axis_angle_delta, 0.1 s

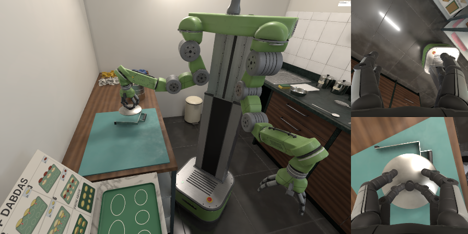R 285 -512 133, -21 -12 -97, -49 87 0, 49, tips 18 -32 147, 18 33 147, -18 17 148, -18 -17 148. L 344 453 83, 0 0 -100, 0 -100 0, 126, tips 18 74 147, 18 -74 147, -18 -74 147, -18 74 147. Base. Camera 927 346 708, -68 -50 -54, -61 79 3

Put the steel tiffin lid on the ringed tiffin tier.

right position: -4.6 -4.2 2.1; rotation: -0.12 0.23 -0.97 2.1; gripper: 5.0; thumb: 0.0 0.0 0.0; index: 0.0 0.0 0.0; middle: 0.0 -1.7 -0.7; ring: 0.0 1.5 -0.6
left position: 0.0 0.0 0.0
base: 0.0 0.0 0.0
